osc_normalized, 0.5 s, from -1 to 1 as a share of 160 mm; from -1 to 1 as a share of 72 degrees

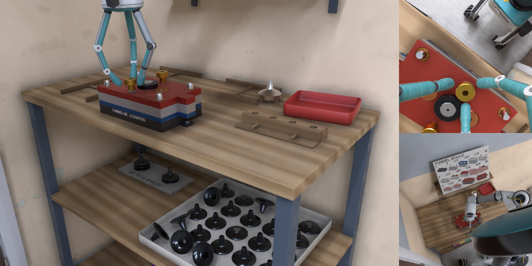R 446 8 95, 0 0 -100, -25 97 0, 38, tips 0 -25 199, 21 13 200, -22 13 200. Base. Camera 12 -693 311, 62 68 -39, 74 -68 -2

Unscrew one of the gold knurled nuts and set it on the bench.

[0.000, 0.002, 0.001, -0.002, 0.000, -0.036, 0.58, 0.000, 0.000, 0.000, -0.007, -0.005, 0.000, 0.010, -0.006, 0.000, 0.000, 0.000, 0.000]
